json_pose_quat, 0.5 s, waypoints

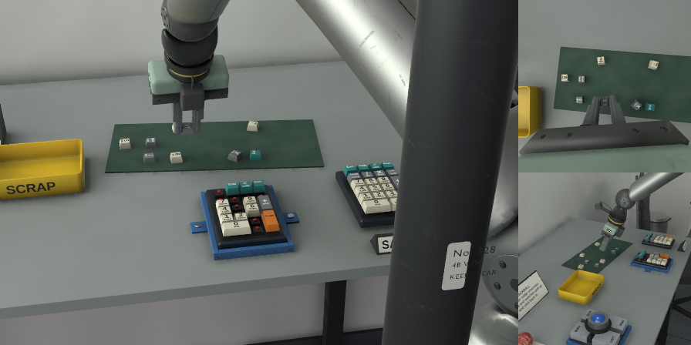R 699 230 65, 36 2 -93, 6 -100 0, 17. Camera -424 318 647, 84 -15 -51, -18 -98 0
{"arm": {"position": [0.699, 0.230, 0.065], "rotation": [0.007, -0.982, -0.027, -0.185], "gripper": 0.017}}

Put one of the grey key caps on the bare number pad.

{"arm": {"position": [0.572, 0.166, 0.063], "rotation": [0.003, -0.984, -0.017, -0.178], "gripper": 0.014}}
